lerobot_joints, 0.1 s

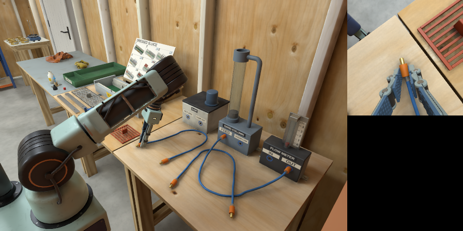R joints 11 68 56 87 -40 64 -107, 452 258 24, -32 12 -94, 36 93 -1, 17. Torso joints 377. Base. Camera -15 -490 670, 58 64 -50, 74 -67 -2
{"j1.pos": 10.5, "j2.pos": 67.9, "j3.pos": 55.6, "j4.pos": 87.1, "j5.pos": -40.0, "j6.pos": 64.5, "j7.pos": -107.5, "grip.pos": 12, "t1.pos": 376.6, "forward.pos": 0.0, "left.pos": 0.0, "turn_left.pos": 0.0}

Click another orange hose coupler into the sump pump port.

{"j1.pos": 10.8, "j2.pos": 67.4, "j3.pos": 55.7, "j4.pos": 87.4, "j5.pos": -39.7, "j6.pos": 64.4, "j7.pos": -106.8, "grip.pos": 0, "t1.pos": 376.7, "forward.pos": -0.1, "left.pos": 0.0, "turn_left.pos": 0.0}
